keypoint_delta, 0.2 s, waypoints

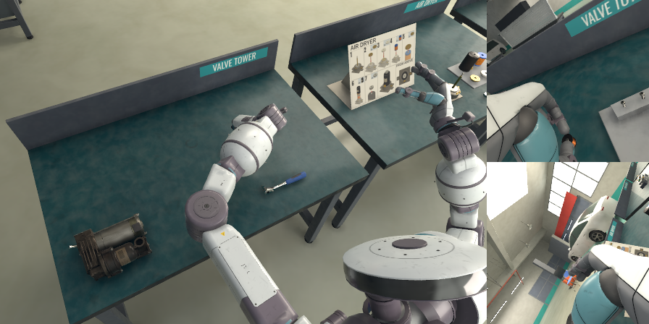R 569 688 842, -78 -10 62, 63 -4 78, 119, tips 21 -14 152, 30 130 154, 6 130 155. L 55 1081 895, -2 100 1, 82 2 -57, 6, tips 24 -38 133, 27 -73 136, 8 -56 78. Base. Camera 1134, 4 81 58, 100 -5 0

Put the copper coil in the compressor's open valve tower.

R500500500501500500501500500 L463493455498500499510500496t501492497i501507497m500500500 B500500500
